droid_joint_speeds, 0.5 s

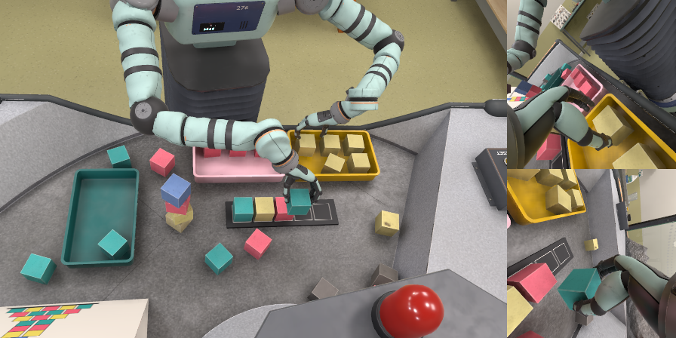R joints 83 22 -54 79 67 -68 -1, 628 92 138, 46 -9 -88, 18 98 -1, 45, tips 13 10 104, 18 67 105, 3 68 105. L joints 34 66 -22 120 124 -90 -31, 403 215 87, 1 -1 -100, 21 98 0, 58, tips 13 -4 105, 18 -75 106, 3 -75 105. Torso joints 125. Base. Camera 1037 -256 1031, -49 24 -84, 25 96 13

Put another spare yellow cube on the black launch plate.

[0.11, -0.64, -0.13, -0.82, -0.30, 0.40, -0.14, 0.63, 0.000, 0.000, 0.000, 0.000, 0.000, 0.000, 0.000, 0.000, 0.000, 0.00, 0.00, 0.00, 0.01, -0.01, 0.00, 0.01, 0.27, 0.000, 0.000, 0.000, 0.000, 0.000, 0.000, 0.000, 0.000, 0.000, 0.000, 0.000, 0.000, 0.000]
